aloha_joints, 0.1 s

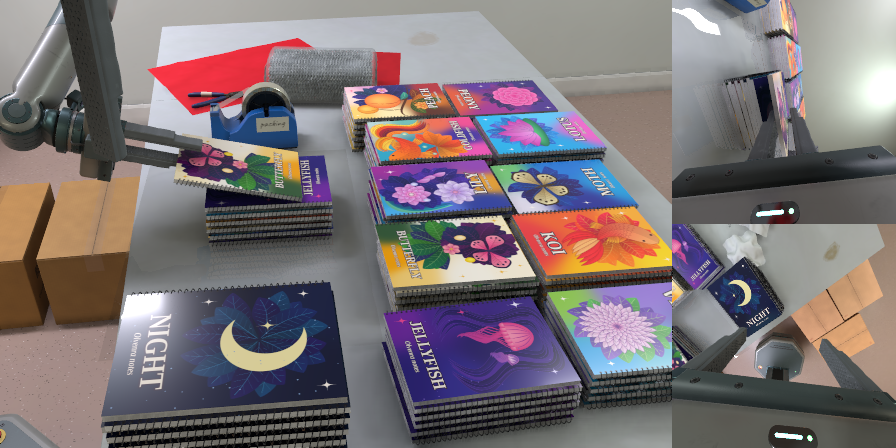R joints 95 5 -78 71 -90 103 -114, 662 45 443, 0 0 -100, 0 -100 0, 128. L joints -23 65 -58 127 123 103 36, 274 521 121, 72 65 -26, 19 18 96, 23. Torso joints 846. Camera 1037 -135 667, -49 66 -57, 81 59 0
[-0.410, 1.136, -1.011, 2.219, 2.151, 1.805, 0.636, 0.18, 1.655, 0.085, -1.358, 1.234, -1.564, 1.806, -1.984, 1.00, 0.846]

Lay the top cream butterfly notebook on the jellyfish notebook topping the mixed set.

[-0.401, 1.101, -1.013, 2.155, 2.145, 1.776, 0.656, 0.29, 1.655, 0.085, -1.358, 1.233, -1.564, 1.806, -1.984, 1.00, 0.846]
